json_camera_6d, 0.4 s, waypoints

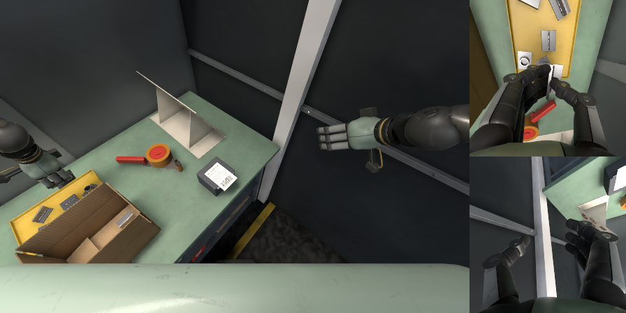R 294 -65 554, -24 -7 97, -94 25 -22, 59, tips 0 -40 145, 23 37 146, 0 37 146, -23 38 146. L -609 74 647, -22 52 82, -70 -67 24, 0, tips 0 11 143, 23 -4 146, 0 -5 145, -23 -6 145. Base. Head 0 55. Camera 747, 0 -57 -82
{"right": {"position": [0.294, -0.065, 0.554], "rotation": [0.222, 0.967, 0.126, -0.944, 0.246, -0.221], "gripper": 0.059, "thumb": [0.000, -0.040, 0.145], "index": [0.023, 0.037, 0.146], "middle": [0.000, 0.037, 0.146], "ring": [-0.023, 0.038, 0.146]}, "left": {"position": [-0.609, 0.074, 0.647], "rotation": [-0.678, 0.527, -0.512, -0.702, -0.671, 0.239], "gripper": 0.000, "thumb": [0.000, 0.011, 0.143], "index": [0.023, -0.004, 0.146], "middle": [0.000, -0.005, 0.145], "ring": [-0.023, -0.006, 0.145]}, "base": [0.000, 0.000, 0.000], "head": [0.000, 0.961]}

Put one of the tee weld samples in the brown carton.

{"right": {"position": [0.294, -0.065, 0.554], "rotation": [0.222, 0.967, 0.126, -0.944, 0.245, -0.221], "gripper": 0.059, "thumb": [0.000, -0.040, 0.145], "index": [0.023, 0.038, 0.146], "middle": [0.000, 0.037, 0.146], "ring": [-0.023, 0.038, 0.147]}, "left": {"position": [-0.552, 0.101, 0.528], "rotation": [-0.651, 0.630, -0.423, -0.754, -0.601, 0.264], "gripper": 0.000, "thumb": [0.000, -0.017, 0.126], "index": [0.023, 0.013, 0.137], "middle": [0.000, 0.012, 0.136], "ring": [-0.023, 0.011, 0.136]}, "base": [0.000, 0.000, 0.000], "head": [0.001, 0.961]}
